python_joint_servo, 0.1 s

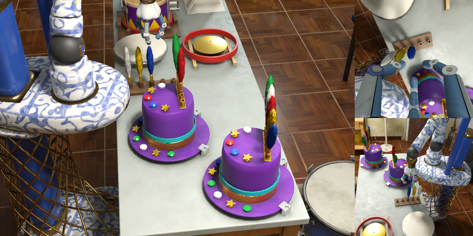R joints -88 18 -31 119 12 46 78, 244 331 245, 0 -2 -100, 88 -47 1, 42, tips 0 -29 146, 25 14 147, -25 14 146. Torso joints 587. Base. Camera 685 -1323 1260, -16 75 -64, 98 19 -2
arm.servo_j([-1.537, 0.320, -0.537, 2.079, 0.209, 0.809, 1.365])
arm.gripper.move(0.042)
arm.move_thumb(0.000, -0.029, 0.146)
arm.move_index(0.025, 0.014, 0.147)
arm.move_middle(-0.025, 0.014, 0.146)
torso.move(0.587)
base.move(0.000, 0.000, 0.000)

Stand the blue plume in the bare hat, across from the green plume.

arm.servo_j([-1.528, 0.335, -0.522, 2.100, 0.244, 0.762, 1.360])
arm.move_index(0.025, 0.014, 0.146)
arm.move_middle(-0.024, 0.014, 0.146)
